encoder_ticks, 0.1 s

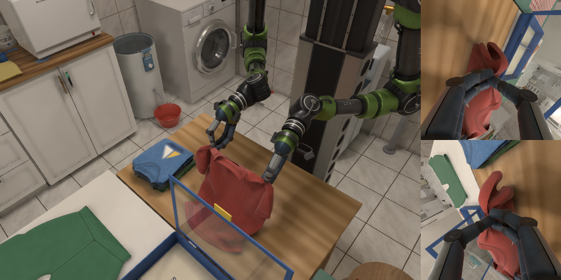R joints -39 -23 124 -67 -53 -103, 459 -93 196, 65 0 -76, -74 26 -62, 0, tips 0 -3 140, 12 6 144, -12 7 144. L joints -33 -25 126 -64 -47 -106, 461 119 196, 64 0 -77, 74 25 62, 0, tips 0 3 141, 12 -5 144, -12 -8 145. Torso joints 709. Base. Camera 955 408 909, -49 -52 -70, -68 73 -5
1606,1791,3461,1283,1444,872,0,0,-3,140,12,6,144,-12,7,144,1674,1765,3481,1321,1509,837,0,0,3,141,12,-5,144,-12,-8,145,709,0,0,2048

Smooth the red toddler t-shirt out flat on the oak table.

1600,1784,3458,1274,1441,885,0,0,14,130,12,-10,136,-12,-11,135,1668,1756,3477,1304,1511,858,0,0,-16,129,12,12,135,-12,12,135,709,0,0,2048
